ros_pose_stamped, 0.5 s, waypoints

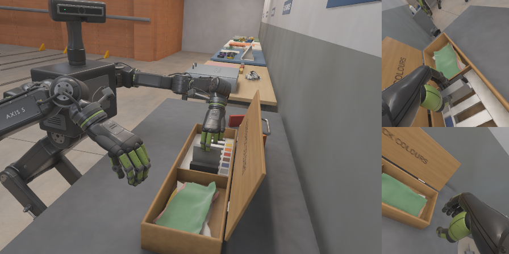R 484 -386 1009, 16 0 -99, 99 0 16, 37, tips 15 21 124, 21 73 126, 4 73 125, -13 73 122, -28 75 110. L 569 -11 924, 2 -1 -100, -11 99 -1, 14, tips 15 -32 124, 24 -62 125, 7 -61 125, -10 -43 56, -22 -42 51. Base. Camera 759 -832 1357, -27 88 -39, 94 33 7
right_pose: {position: {x: 0.4842, y: -0.3856, z: 1.0093}, orientation: {x: 0.706, y: 0.703, z: 0.058, w: 0.058}}
right_gripper: {position: 0.0371}
right_thumb: {thumb_x: 0.0147, thumb_y: 0.0208, thumb_z: 0.1245}
right_index: {index_x: 0.0209, index_y: 0.0730, index_z: 0.1257}
right_middle: {middle_x: 0.0044, middle_y: 0.0727, middle_z: 0.1252}
right_ring: {ring_x: -0.0125, ring_y: 0.0733, ring_z: 0.1215}
right_little: {little_x: -0.0278, little_y: 0.0753, little_z: 0.1095}
left_pose: {position: {x: 0.5692, y: -0.0108, z: 0.9236}, orientation: {x: -0.057, y: 0.998, z: -0.004, w: 0.009}}
left_gripper: {position: 0.0143}
left_thumb: {thumb_x: 0.0151, thumb_y: -0.0322, thumb_z: 0.1238}
left_index: {index_x: 0.0243, index_y: -0.0615, index_z: 0.1248}
left_middle: {middle_x: 0.0067, middle_y: -0.0615, middle_z: 0.1252}
left_ring: {ring_x: -0.0101, ring_y: -0.0431, ring_z: 0.0559}
left_little: {little_x: -0.0219, little_y: -0.0418, little_z: 0.0508}
base: {forward: 0.0000, left: 0.0000, turn_left: 0.000}

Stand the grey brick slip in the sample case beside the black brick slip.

right_pose: {position: {x: 0.4841, y: -0.3855, z: 1.0094}, orientation: {x: 0.706, y: 0.703, z: 0.058, w: 0.059}}
right_gripper: {position: 0.0369}
right_thumb: {thumb_x: 0.0149, thumb_y: 0.0209, thumb_z: 0.1245}
right_index: {index_x: 0.0208, index_y: 0.0731, index_z: 0.1256}
right_middle: {middle_x: 0.0044, middle_y: 0.0727, middle_z: 0.1251}
right_little: {little_x: -0.0270, little_y: 0.0748, little_z: 0.1095}
left_pose: {position: {x: 0.5683, y: -0.0097, z: 0.9164}, orientation: {x: -0.053, y: 0.999, z: 0.002, w: 0.006}}
left_gripper: {position: 0.0005}
left_thumb: {thumb_x: 0.0181, thumb_y: -0.0562, thumb_z: 0.1148}
left_index: {index_x: 0.0218, index_y: -0.0508, index_z: 0.1211}
left_middle: {middle_x: 0.0057, middle_y: -0.0489, middle_z: 0.1193}
left_ring: {ring_x: -0.0102, ring_y: -0.0434, ring_z: 0.0558}
left_little: {little_x: -0.0215, little_y: -0.0418, little_z: 0.0508}
base: {forward: 0.0001, left: -0.0001, turn_left: 0.000}
